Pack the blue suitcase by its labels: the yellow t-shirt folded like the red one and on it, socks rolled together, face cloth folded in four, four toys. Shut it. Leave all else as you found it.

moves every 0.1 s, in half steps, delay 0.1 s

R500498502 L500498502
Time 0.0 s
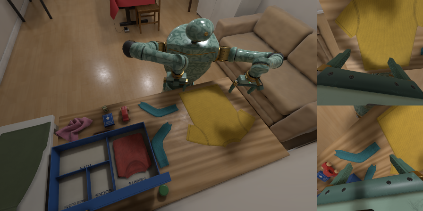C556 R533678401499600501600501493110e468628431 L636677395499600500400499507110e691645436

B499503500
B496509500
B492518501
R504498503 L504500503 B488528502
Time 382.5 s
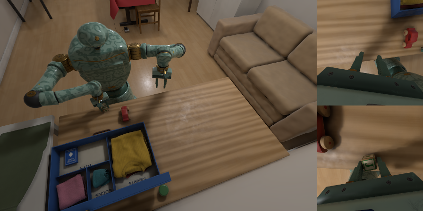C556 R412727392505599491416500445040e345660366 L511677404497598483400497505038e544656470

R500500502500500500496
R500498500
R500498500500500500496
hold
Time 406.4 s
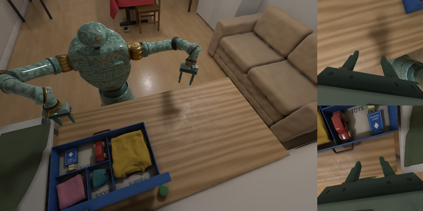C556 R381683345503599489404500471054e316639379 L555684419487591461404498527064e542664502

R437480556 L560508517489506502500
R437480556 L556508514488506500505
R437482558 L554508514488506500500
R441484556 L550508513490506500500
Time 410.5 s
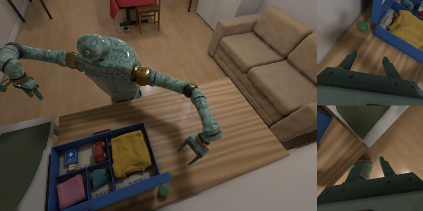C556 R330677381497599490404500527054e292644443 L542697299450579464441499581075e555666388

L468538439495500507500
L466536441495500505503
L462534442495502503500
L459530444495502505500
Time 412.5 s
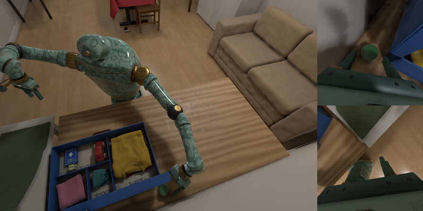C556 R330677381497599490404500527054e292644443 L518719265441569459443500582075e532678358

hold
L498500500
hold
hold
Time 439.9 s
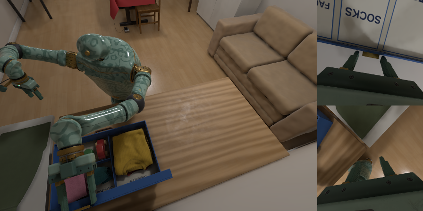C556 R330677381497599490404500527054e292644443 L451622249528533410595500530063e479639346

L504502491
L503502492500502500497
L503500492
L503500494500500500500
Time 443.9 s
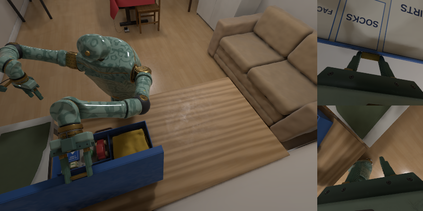C556 R330677381497599490404500527054e292644443 L446623267527537411596500529050e485640345

L490500535
L490500535504500501500
L490500535
L490500533504500501500
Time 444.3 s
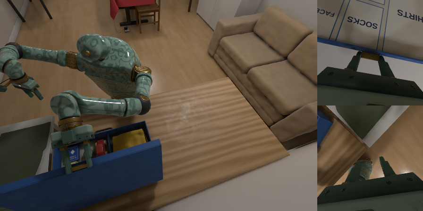C556 R330677381497599490404500527054e292644443 L444624274527539412596500530050e486640345

L490502535
L490502535504500499500
L490502535504500499500
L490502533504500501500
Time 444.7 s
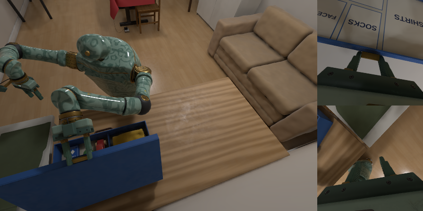C556 R330677381497599490404500527054e292644443 L442625280527541413595500530050e486640345

L490502533504502501500
L490504535e508474510
Re500498502 L490504535504500499500e511464516
L490504535e513462519
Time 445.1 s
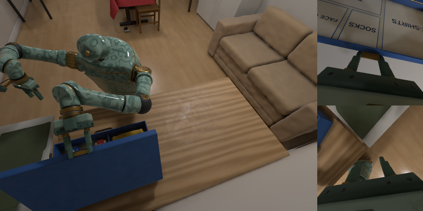C556 R330677381497600491404500527054e292644443 L440627286526543414596500529050e488638346

L490506533504500501500e511464518
L493504527e507470516
L494500519e501484508
L496496511502500498500
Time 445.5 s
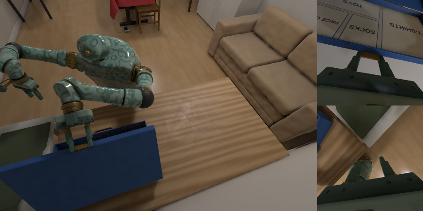C556 R330677381497599490404500527054e292644443 L438630292526545415596501530050e490631349

L499494508
hold
L499494506
L499494506
L496496513
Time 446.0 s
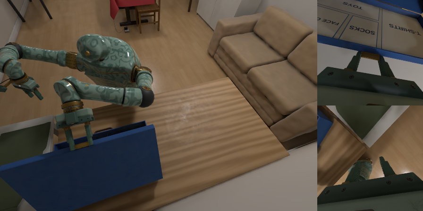C556 R330677381497599490404500527054e292644443 L438630293526546415595500530050e490630350

L494500519502500498500e504482511
L493506529e503470517
L490510535504500499500e501472516
L489512537506500499500e499474516
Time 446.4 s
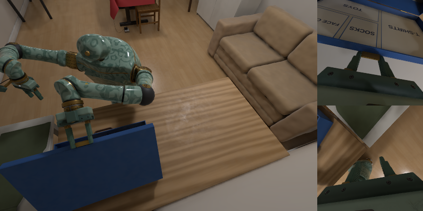C556 R330677381497600491404500527054e292644443 L437631296526547416595500530050e491627351

L490512535506502499500e499478514
L490514535506502499500e498482512
L492516535506500501500e496482511
L492516535506500499500e496486509
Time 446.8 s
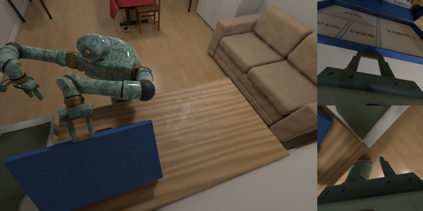C556 R330677381497600491404500527054e292644443 L435635302525550417596500529050e491623354

L492516535506500499500
L492516533506500499500
L492518533506500499500
L492520533506500499500
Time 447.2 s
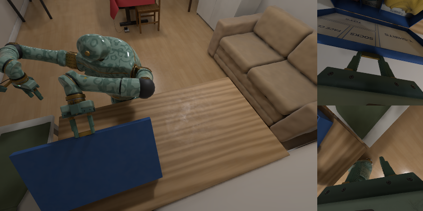C556 R330677381497600491404500527054e292644443 L433639308525553419596500529050e491621356

L492520533506500501500
L492520531508500501500
L492520531
L493522529506500499500
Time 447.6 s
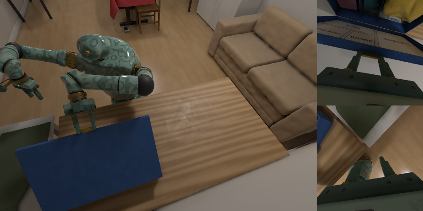C556 R330677381497600490404500527054e292644443 L431645314524556421596500529050e490619357

L493522529506500499500
L493524529508500499500
L493524529508500499500
L493524529508500499500
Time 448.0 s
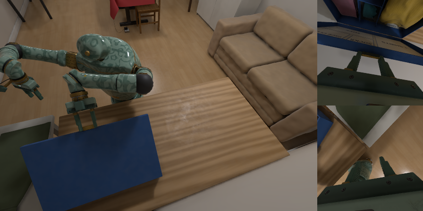C556 R330677381497600490404500527054e292644443 L429650320523559423596500529050e489617358

L493526527506500499500
L493526527506500501500
L493526527508500501500
L493526525508500501500
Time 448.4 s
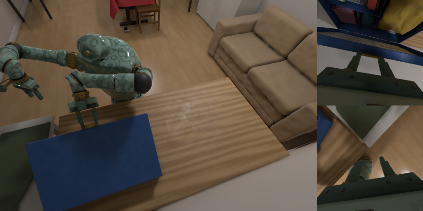C556 R330677381497599490404500527054e292644443 L428656325523562425596500529050e487617358

L493528525506500501500
L495530526506500501500
L496528524508500501500
L496530524508500501500
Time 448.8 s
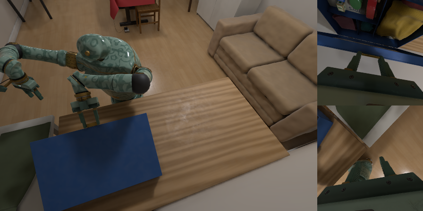C556 R330677381497599490404500527054e292644443 L426663329522565428596500529050e485617358

L496528522506500501500e489510492
L497522518506500501500
L498514512
L499506508
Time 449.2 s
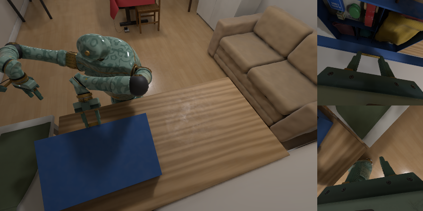C556 R330677381497599490404500527054e292644443 L425669332521569430596500529050e484619357

hold
hold
hold
L501504506502498498500
L499512508504498499500
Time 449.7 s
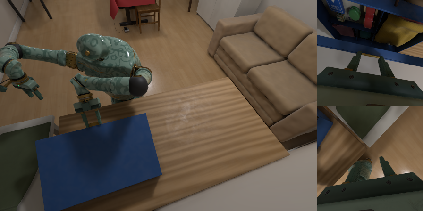C556 R330677381497599490404500527054e292644443 L425670333521569431596500529050e483619356

L498520512506498501500
L498524512506498501500
L498528512506498499500
L498528514
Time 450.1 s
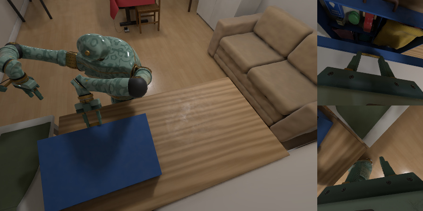C556 R330677381497599490404500527054e292644443 L425674335521571433596500529050e482621355

L498530512504500501500
L498530512506500501500
L498528512
L498530510506498499500
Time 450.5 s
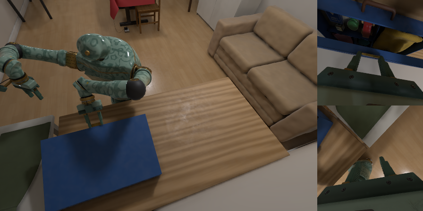C556 R330677381497599490404500527054e292644443 L424681337520573435596500529050e480623354

L498530510
L499530508506498499500
L499530508506498501500e494522487
L501530508
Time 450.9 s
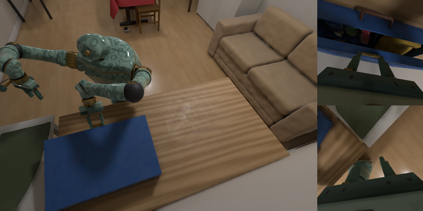C556 R330677381497599490404500527054e292644443 L423687339519575437596500529050e478626352

L501532506504498499500
L501530506506498499500
L501524504
L502516502
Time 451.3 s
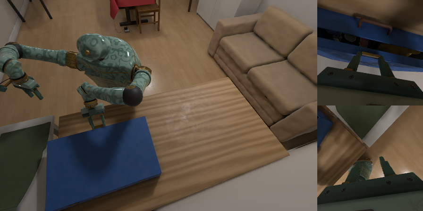C556 R330677381497599490404500527054e292644443 L423694341519577439596500529050e477630350

L502508500502498498500
hold
hold
hold
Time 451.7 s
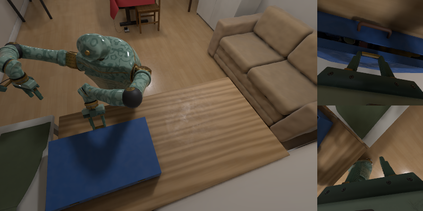C556 R330677381497599490404500527054e292644443 L423696341518578440596500529050e477632349

L502500498
L503502496
L503506496
L503508494
L503510494502498498500
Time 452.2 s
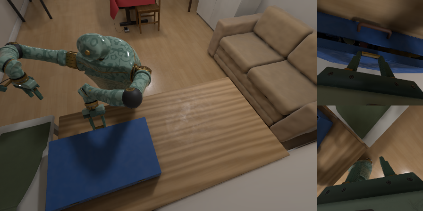C556 R330677381497599490404500527054e292644443 L423697341518578440596500529050e477632349

L503508494
L503508496
L503508496
L502510498
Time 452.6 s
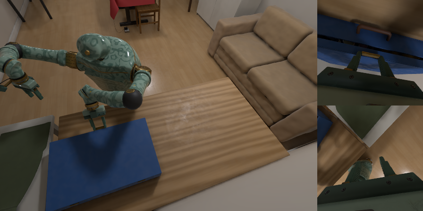C556 R330677381497599490404500527054e292644443 L423699341518578441596500529050e477634348

L502510498502498498500
L502508498
L502508498
L502508498
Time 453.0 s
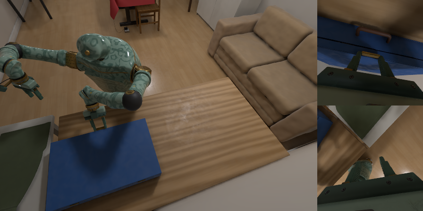C556 R330677381497599490404500527054e292644443 L423701341518579441596500530050e476635347

L502508498
L500500500500500500500
L502500498
hold
